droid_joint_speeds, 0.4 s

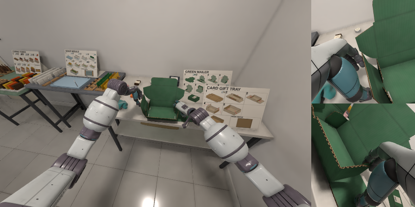R joints 49 35 -37 103 18 -42 6, 805 -149 820, 50 -6 -86, 73 57 38, 84, tips 17 12 153, 32 119 154, 3 113 154. L joints 56 24 -18 99 33 -79 31, 813 170 908, 2 -31 -95, -100 -3 -2, 63, tips 22 -16 153, 30 -99 154, 6 -100 155. Torso joints 466. Base. Head 4 42. Camera 204 6 1433, 74 5 -67, 7 -100 0

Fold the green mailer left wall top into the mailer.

[0.00, 0.00, 0.00, 0.00, 0.00, 0.00, 0.00, 0.23, 0.000, 0.000, 0.000, 0.000, 0.000, 0.000, 0.000, 0.000, 0.000, -0.03, 0.00, -0.03, 0.09, -0.12, -0.06, 0.11, 0.48, -0.003, 0.000, 0.000, 0.000, 0.000, 0.000, 0.000, 0.000, 0.000, 0.000, 0.000, 0.000, 0.000, 0.00, 0.00]
